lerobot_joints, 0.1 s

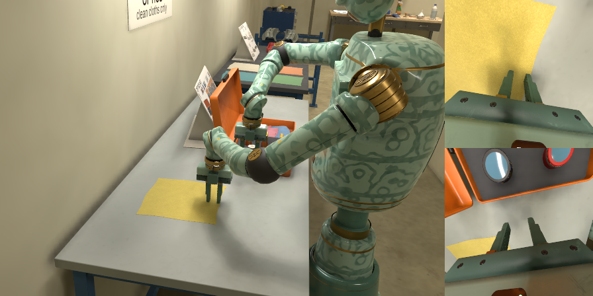R joints 86 39 -114 115 -131 79 -33, 366 -163 94, 0 0 -100, -100 -4 0, 38. L joints 52 9 -73 71 80 -102 1, 451 32 13, 0 0 -100, -100 -3 0, 24. Torso joints 429. Base. Camera 225 1215 726, 16 -90 -40, -98 -19 5
{"right_j1.pos": 86.0, "right_j2.pos": 38.9, "right_j3.pos": -114.2, "right_j4.pos": 114.8, "right_j5.pos": -131.1, "right_j6.pos": 78.8, "right_j7.pos": -33.4, "right_grip.pos": 35, "left_j1.pos": 51.8, "left_j2.pos": 8.8, "left_j3.pos": -72.7, "left_j4.pos": 71.0, "left_j5.pos": 80.0, "left_j6.pos": -101.9, "left_j7.pos": 1.0, "left_grip.pos": 21, "t1.pos": 429.0, "forward.pos": 0.0, "left.pos": 0.0, "turn_left.pos": 0.0}

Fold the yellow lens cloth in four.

{"right_j1.pos": 86.0, "right_j2.pos": 38.9, "right_j3.pos": -114.2, "right_j4.pos": 114.8, "right_j5.pos": -131.1, "right_j6.pos": 78.9, "right_j7.pos": -33.4, "right_grip.pos": 35, "left_j1.pos": 49.8, "left_j2.pos": 11.2, "left_j3.pos": -74.0, "left_j4.pos": 77.8, "left_j5.pos": 80.1, "left_j6.pos": -103.9, "left_j7.pos": 6.1, "left_grip.pos": 22, "t1.pos": 428.9, "forward.pos": 0.0, "left.pos": 0.3, "turn_left.pos": 0.0}
